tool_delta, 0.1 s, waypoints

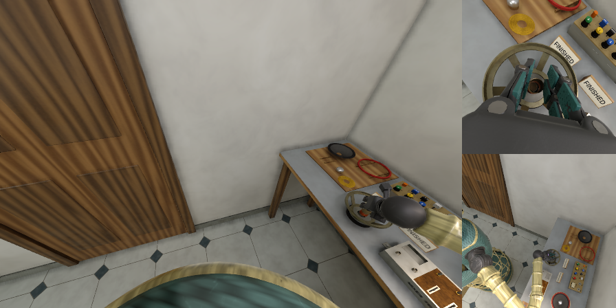R 579 577 348, 42 74 53, 79 -1 -61, 27. Base. Camera 667, 0 65 76, 100 0 0

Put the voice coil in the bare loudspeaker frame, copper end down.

R492498511500499500496 B500500500
